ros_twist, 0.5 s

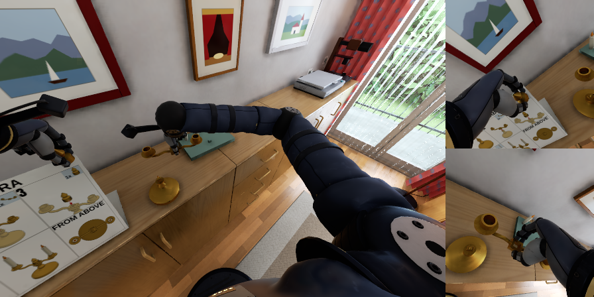R 567 -1 198, 0 0 -100, 100 -1 0, 21, tips 15 27 124, 24 63 126, 7 63 126, -10 43 56, -22 42 51. L 512 250 315, 12 2 -99, -97 -20 -12, 19, tips 15 -28 125, 24 -62 125, 6 -62 125, -10 -43 56, -22 -41 51. Base. Camera 147 -4 590, 64 -29 -71, -39 -92 2

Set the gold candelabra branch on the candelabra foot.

right_twist: {linear: {x: -0.022, y: 0.051, z: -0.001}, angular: {x: 0.00, y: 0.00, z: 0.14}}
right_gripper: {position: 0.006}
right_thumb: {thumb_x: 0.000, thumb_y: -0.002, thumb_z: 0.000}
right_index: {index_x: 0.000, index_y: 0.000, index_z: 0.000}
right_middle: {middle_x: 0.000, middle_y: 0.002, middle_z: 0.000}
right_ring: {ring_x: 0.000, ring_y: 0.000, ring_z: 0.000}
right_little: {little_x: 0.000, little_y: 0.000, little_z: 0.000}
left_twist: {linear: {x: -0.002, y: 0.006, z: 0.001}, angular: {x: 0.01, y: -0.02, z: 0.00}}
left_gripper: {position: 0.004}
left_thumb: {thumb_x: 0.000, thumb_y: -0.002, thumb_z: -0.001}
left_index: {index_x: 0.000, index_y: 0.002, index_z: -0.001}
left_middle: {middle_x: 0.000, middle_y: 0.000, middle_z: 0.000}
left_ring: {ring_x: 0.000, ring_y: 0.000, ring_z: 0.000}
left_little: {little_x: 0.000, little_y: 0.000, little_z: 0.000}
cmd_vel: {linear: {x: -0.001, y: 0.000}, angular: {z: 0.000}}
